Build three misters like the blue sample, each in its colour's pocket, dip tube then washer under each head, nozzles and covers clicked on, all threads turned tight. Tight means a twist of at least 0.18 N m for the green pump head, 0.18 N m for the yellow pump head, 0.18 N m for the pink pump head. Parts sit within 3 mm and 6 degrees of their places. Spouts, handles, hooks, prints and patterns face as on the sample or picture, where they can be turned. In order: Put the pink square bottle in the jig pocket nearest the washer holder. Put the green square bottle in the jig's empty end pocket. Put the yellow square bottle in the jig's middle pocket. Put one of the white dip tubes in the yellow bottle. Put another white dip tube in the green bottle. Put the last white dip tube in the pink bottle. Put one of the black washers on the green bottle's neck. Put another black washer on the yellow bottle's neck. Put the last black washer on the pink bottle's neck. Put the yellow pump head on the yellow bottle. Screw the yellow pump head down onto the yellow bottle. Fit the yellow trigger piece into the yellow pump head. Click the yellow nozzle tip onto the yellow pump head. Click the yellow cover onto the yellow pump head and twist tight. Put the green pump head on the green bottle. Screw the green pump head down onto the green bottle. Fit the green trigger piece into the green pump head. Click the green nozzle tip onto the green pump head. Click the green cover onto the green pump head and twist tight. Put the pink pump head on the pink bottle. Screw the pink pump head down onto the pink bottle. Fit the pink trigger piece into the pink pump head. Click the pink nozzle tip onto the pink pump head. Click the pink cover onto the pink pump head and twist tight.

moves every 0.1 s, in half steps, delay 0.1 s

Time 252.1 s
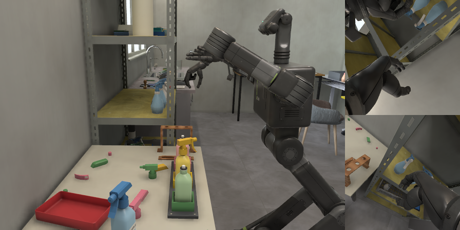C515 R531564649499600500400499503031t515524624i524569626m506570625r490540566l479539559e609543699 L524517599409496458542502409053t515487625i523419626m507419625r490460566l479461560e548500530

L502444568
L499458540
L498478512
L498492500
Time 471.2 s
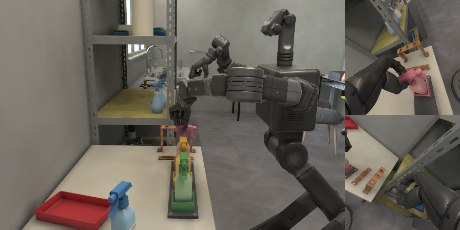C515 R535555619500600500400500503027t515526625i524568625m507568625r490540566l478539559e583544684 L511590542501599513536512407019t515471624i523437626m507437625r490458556l478458551e551534443

hold
hold
hold
L502488500
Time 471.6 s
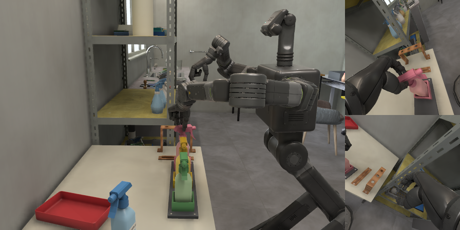C515 R535555619500600500400500503027t515526625i524568625m507568625r490540566l478539559e583544684 L511590542501599515536513408019t515471624i523437626m507437625r490458556l478458551e551534443

L502476498
L500468498
L500472498
L500480500
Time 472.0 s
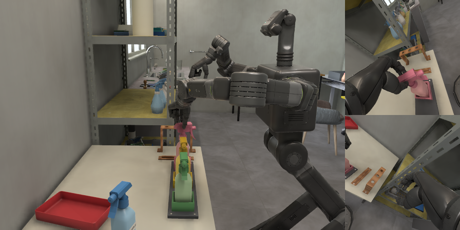C515 R535555619500600500400500503027t515526625i524568625m507568625r490540566l478539559e583544684 L511587541502599515536514408019t515471624i523437626m507437625r490458556l478458551e552533442

L502488500
L502496498
hold
hold
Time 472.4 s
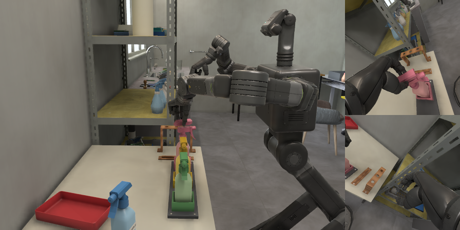C515 R535555619500600500400500503027t515526625i524568625m507568625r490540566l478539559e583544684 L511584541501599515536514408019t515471624i523437626m507437625r490458556l478458551e552532442

hold
L502498494512502498500
L502496488524502495500
L500494484532502495500
L500494484532502497500
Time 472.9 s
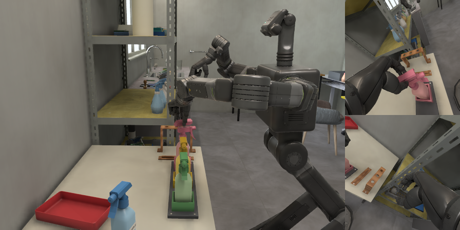C515 R535555619500600500400500503027t515526625i524568625m507568625r490540566l478539559e583544684 L511584541504597525535522409019t515471624i523437626m507437625r490458556l478458551e555538438

L500496488522502497500
hold
hold
hold
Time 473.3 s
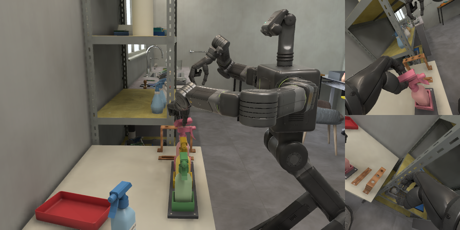C515 R535555619500600500400500503027t515526625i524568625m507568625r490540566l478539559e583544684 L511583539505593537535533412019t515471624i523437626m507437625r490458556l478458551e557543435

hold
L502500500
L502504500
L502508500
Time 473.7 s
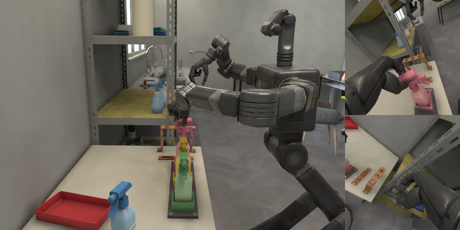C515 R535555619500600500400500503027t515526625i524568625m507568625r490540566l478539559e583544684 L511584540505593537535533412019t515471624i523437626m507437625r490458556l478458551e557543435

L500510500498500500500
L500510500
L500508500
L502510500
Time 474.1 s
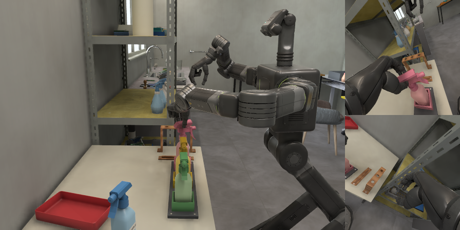C515 R535555619500600500400500503027t515526625i524568625m507568625r490540566l478539559e583544684 L511586540505593536535532412019t515471624i523437626m507437625r490458556l478458551e557544436

hold
L502504502
L500500506
L500500508
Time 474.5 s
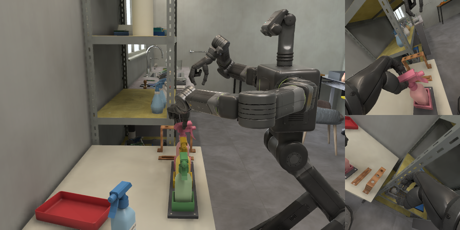C515 R535555619500600500400500503027t515526625i524568625m507568625r490540566l478539559e583544684 L511587540505593536535532412019t515471624i523437626m507437625r490458556l478458551e556545436

L500500506496500498500e492484508
L500500506490500496500
L500502504484500496500
L500506504480498499500
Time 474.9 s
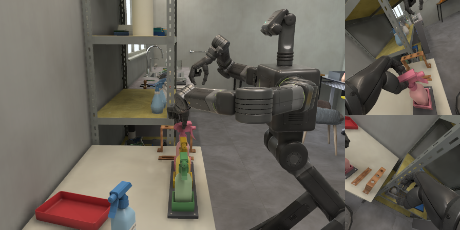C515 R535555619500600500400500503027t515526625i524568625m507568625r490540566l478539559e583543684 L511588541507595530535526410019t515471624i523437626m507437625r490458556l478458551e554541439

L500508504480498503500
L504508506480498507500
L506508506482500507500
L508506504480500505500
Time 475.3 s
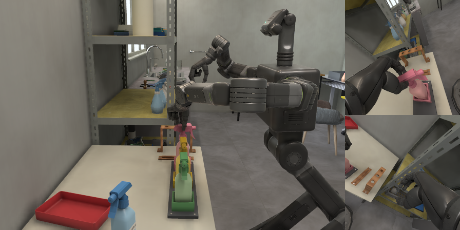C515 R535555619500600500400500503027t515526625i524568625m507568625r490540566l478539559e583543684 L511590542504598517536515408019t515471624i523437626m507437625r490458556l478458551e551535443

L506504502482500503500
L504502500488500500500
hold
L502500498
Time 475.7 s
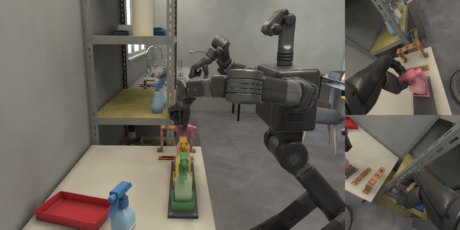C515 R535555619500600500400500503027t515526625i524568625m507568625r490540566l478539559e583543684 L511591542504600508536507407019t515471624i523437626m507437625r490458556l478458551e549532445

L502500498500500500500
hold
hold
L502504500t503468487i498517493m499515493r500499500
L502508500t505462482i497520491m499518491
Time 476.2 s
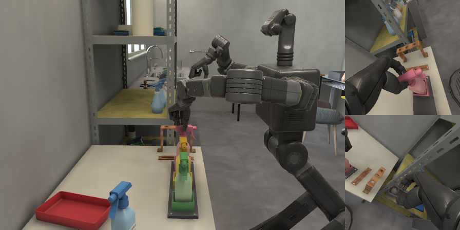C515 R535555619500600500400500503027t515526625i524568625m507568625r490540566l478539559e583543684 L511591542504600508536506407019t514471624i524438626m507437625r490458556l478458551e549531446

L502512498t505461482i497521492m498519491
L502514498t505461481m498519491
L502518498
L502522498
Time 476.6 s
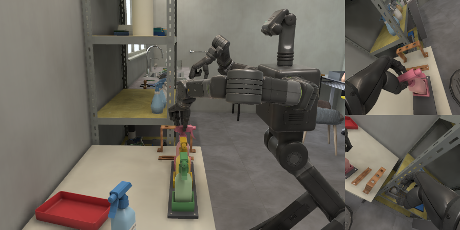C515 R535555619500600500400500503027t515526625i524568625m507568625r490540566l478539559e584543684 L512591542503600509536507407018t514471624i525438625m506437625r490457556l478458551e549532445

hold
hold
hold
L502510500e498496504
L502502500498504498500
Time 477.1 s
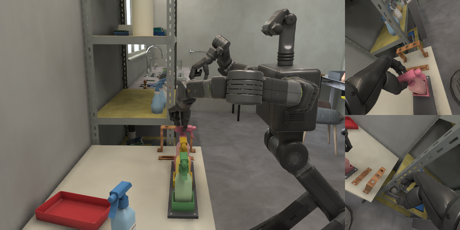C515 R535555619500600500400500503027t515526625i524568625m507568625r490540566l478539559e584543684 L512592542503600509536507407018t514471624i526439625m506437625r490457556l478458551e549532445

L500500500500524498500
L500502500500550500500
L502502498500576500500
L502502500500594500500
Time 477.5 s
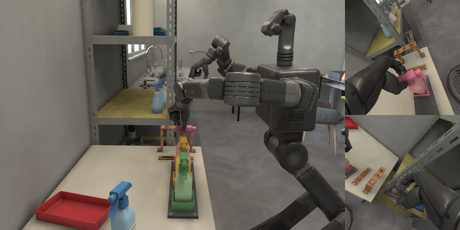C515 R535555619500600500400500503027t515526625i524568625m507568625r490540566l478539559e583543684 L511591542505600507521506403018t514471624i526439625m506437625r490457556l478458551e548535446

L502502500502602498500e452540567
L502502502502606498500
L502502502500610500500
L502502500500610500500e455510607
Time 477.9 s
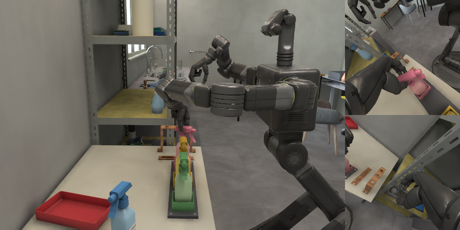C515 R535555619500600500400500503027t515526625i524568625m507568625r490540566l478539559e583543684 L512592542509600502449506414018t514471624i526439625m506437625r490457556l478458551e537544463

L502502500500606500500
L504502500500608500500
L504502500500598500500e479496597
L502502498500584498500e488484578
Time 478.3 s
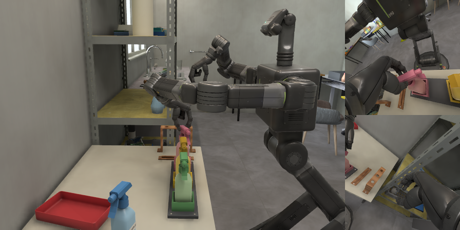C515 R535555619500600500400500503027t515526625i524568625m507568625r490540566l478539559e583543684 L512592542508600496405506469018t514471624i526439626m506437625r490457556l478458551e531544483

L502502498500560500500e494476554
L502502498500538500500
L502502496500526500500t503460481i495521491
L502502496500522500500e501484518
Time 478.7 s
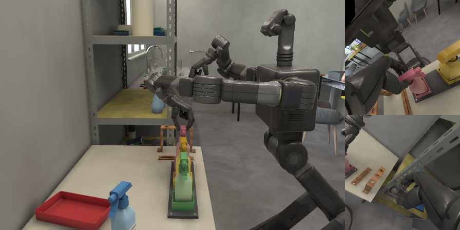C515 R535555619500600500400500503027t515526625i524568625m507568625r490540566l478539559e583544684 L512592542506600493400507505018t517471624i526438626m506438625r490457556l478458551e530541491

L500502496500518500500
L500502496500514500500
L500502496500510500500t500460481i495522491m499516492e500492510
L500500496500508500500e500490510
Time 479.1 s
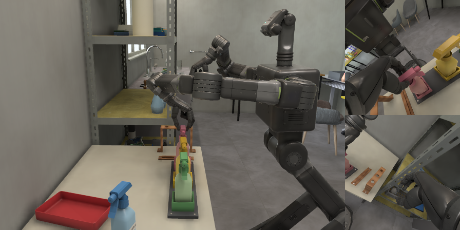C515 R535555619500600500400500503027t515526625i524568625m507568625r490540566l478539559e583544684 L512592542506600493402507516018t518471624i525437626m506439625r490457556l478458551e530538493

L500498498500500500500e500502502
hold
L502500498t499461481i497523490m501516492
hold
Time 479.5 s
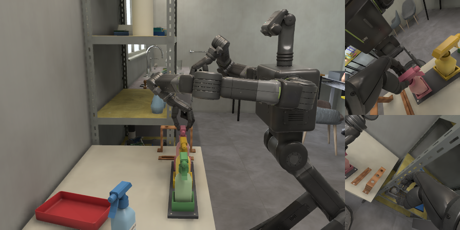C515 R535555619500600500400500503027t515526625i524568625m507568625r490540566l478539559e583544684 L512592542506600493402507516018t517471624i523437626m504439625r490457556l478458551e530539493

Lt498461481
hold
L502498498500508500500
L502498498500516500500
L502498498500520500500t497461481i497523491e500490516
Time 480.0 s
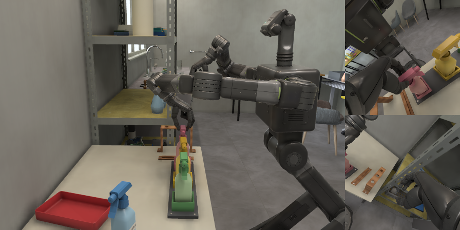C515 R535555619500600500400500503027t515526625i524568625m507568625r490540566l478539559e583544684 L512592542505600492402507518018t517471624i523437626m505439625r490457556l478458551e530539494

L502498498502522500500e502482514
L502498498502522500500e502478516
L502500498500522500500t495461481
L502500498500516500500e500490514
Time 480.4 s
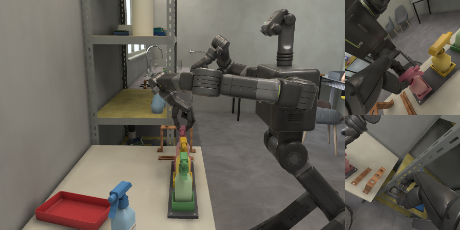C515 R535555619500600500400500503027t515526625i524568625m507568625r490540566l478539559e583544684 L512592542504600492405507532018t518471624i523436626m505439625r490457556l478458551e530535496

hold
hold
Lt493461481m500515492
hold
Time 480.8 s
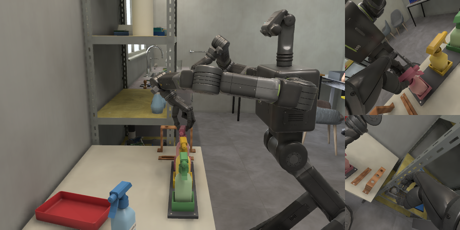C515 R535555619500600500400500503027t515526625i524568625m507568625r490540566l478539559e583544684 L512592542504600492407507535018t517471624i523436626m505439624r490457556l478458551e531535497

L502498498500498500500t490467485i499519493m501512494
L502498498500486500500t489473489i500515495m502508496
L502498498500476500500t490478492i500513496m501506497
L502500498502470500500t492481494i499511497m500505498
L502500498502468500500t493483494i499509497m500505498e499502482
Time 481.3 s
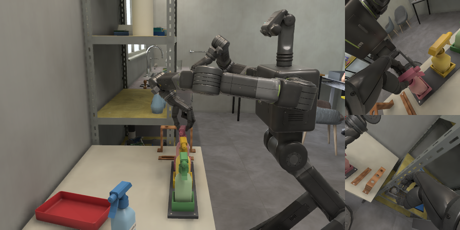C515 R535555619500600500400500503027t515526625i524568625m507568625r490540566l478539559e583544684 L512592542505600492403507524020t515472624i525437626m506437625r490457556l478458551e530536494

L502500498500468500500t494485495
L502500500500468500500t496486496i498508498m500506498
L502498500500468500500t497487496i498507498
L502498500502470500500t498488497i498506498
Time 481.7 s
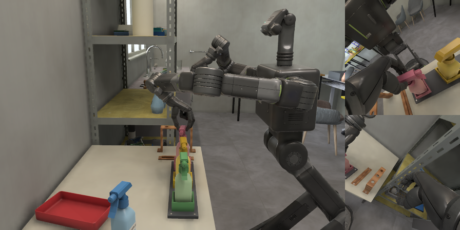C515 R535555619500600500400500503027t515526625i524568625m507568625r490540566l478539559e583543684 L512592542507600493400507501020t511472624i525438626m507435626r490457556l478458551e531536490

L502500502502476500500e502494484
L500500500500482500500t501488498i499505499
Lt503488497i499504499
hold
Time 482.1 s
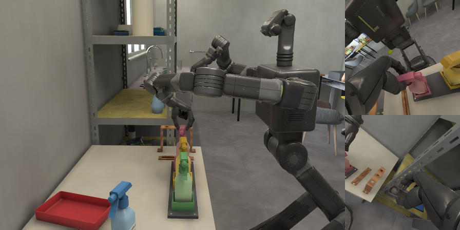C515 R535555619500600500400500503027t515526625i524568625m507568625r490540566l478539559e583544684 L512591542508600495401507485020t509472624i524439625m507435626r490457556l478458551e531535487

L502500496t504488497
hold
hold
hold
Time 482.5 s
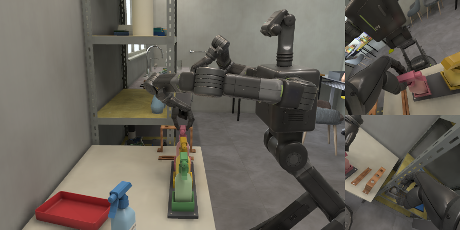C515 R535555619500600500400500503027t515526625i524568625m507568625r490540566l478539559e583544684 L512591542508600495401507485020t510472624i524439625m507435626r490457556l478458551e531535487

Lt503491498i500503499m499506498
L502498498t501496499i500501499m500502499
Lt500501500i500499500m500499500
L502494498m500499500
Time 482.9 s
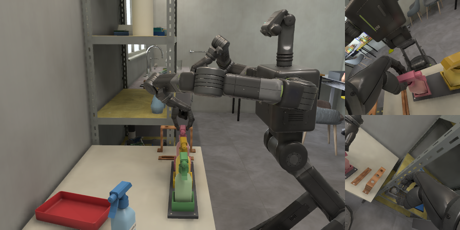C515 R535555619500600500400500503027t515526625i524568625m507568625r490540566l478539559e583544684 L512591542508600495401507485022t510473624i524437625m507434626r490457556l478458551e531535487

L502482498t500502500i500498500m500498500
L500466498t500502500i500498500m500498500
L484452506t500505500i500494500m500495500r500500501l500500501
L468446513t502509500i500488500m500491500r500503503l501502503
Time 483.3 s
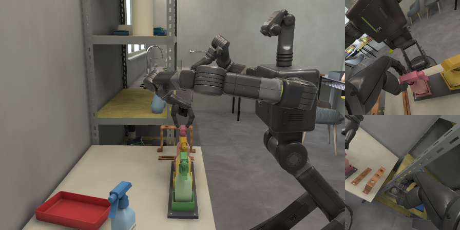C515 R535555619500600500400500503027t515526625i524568625m507568625r490540566l478539559e583544684 L511586542508600495401507485028t510476624i524434625m507431626r490457556l478458551e531533488

L472440513t504514500i499484500m499487499r500503504l501503504
L494438502t504516500i499483500m499485499r500500505l500501503e506472514
L539440479t502517500i500483500m499484500r500500504l500501502e513460458
L579448460t501517500i500483500m500483500l500500502e522452417
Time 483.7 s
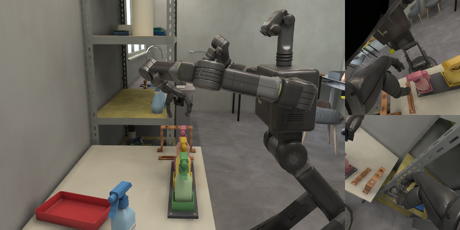C515 R535555619500600500400500503027t515526625i524568625m507568625r490540566l478539559e583543684 L509575543508600494401507485067t514494624i524413626m506413625r490459562l478460555e532528490

L589458455t501517499i500484499m500483500r500500502
L571468466t501512499m500487500r500500502l500500502
L540482483i500493499r500500502
L516492494m500497500r500500502l501500502
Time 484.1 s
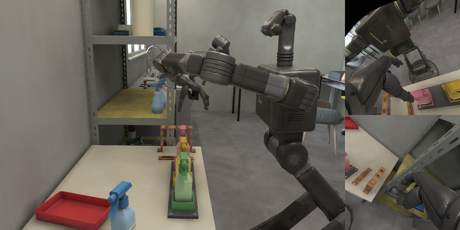C515 R535555619500600500400500503027t515526625i524568625m507568625r490540566l478539559e583544684 L523568537507600495401506485096t515512623i524396625m506395626r490459565l478461558e536522477

hold
hold
Ll500500501
hold
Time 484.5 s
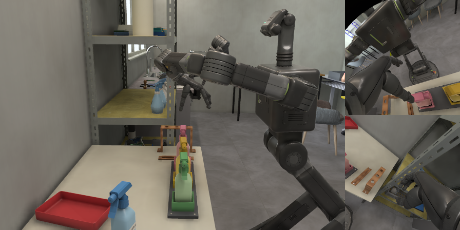C515 R535555619500600500400500503027t515526625i524568625m507568625r490540566l478539559e583544684 L523568537508600495401507485096t515512623i524394624m506394626r490459566l479460559e536522476

hold
hold
L502500498
hold
hold
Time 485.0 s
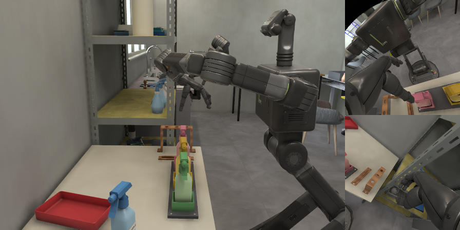C515 R535555619500600500400500503027t515526625i524568625m507568625r490540566l478539559e583544684 L523568537508600495401507485096t515512623i524394624m506394626r490459566l479461559e536522476

hold
hold
hold
hold
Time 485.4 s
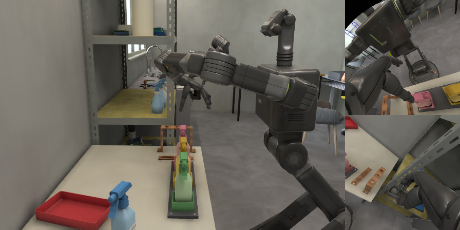C515 R535555619500600500400500503027t515526625i524568625m507568625r490540566l478539559e583544684 L523568537508600495401507485096t515512623i524394624m506394626r490459566l479461559e536522476

hold
hold
hold
hold
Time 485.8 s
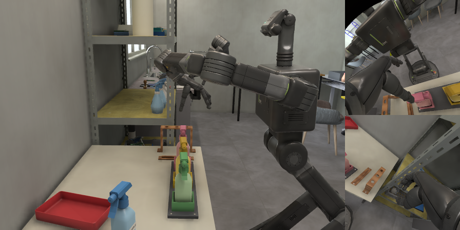C515 R535555619500600500400500503027t515526625i524568625m507568625r490540566l478539559e583544684 L523568537508600495401507485096t515512623i524394624m506394626r490459566l479461559e536522476

done
